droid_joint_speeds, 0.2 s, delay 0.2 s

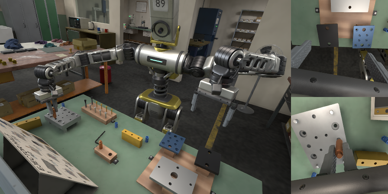R joints 70 52 -68 74 -103 92 -70, 517 -371 111, 1 0 -100, 100 -2 1, 15. L joints 142 71 -125 112 110 -98 22, 365 340 293, 0 0 -100, -26 -97 0, 110. Torso joints 468. Base. Camera 886 335 590, -79 -39 -47, -48 87 9

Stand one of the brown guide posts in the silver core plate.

[-0.01, 0.01, 0.00, 0.02, 0.00, -0.01, 0.01, 1.00, 0.00, 0.00, 0.00, 0.00, 0.00, 0.00, 0.00, 0.00, 0.000, 0.000, 0.000, 0.00]
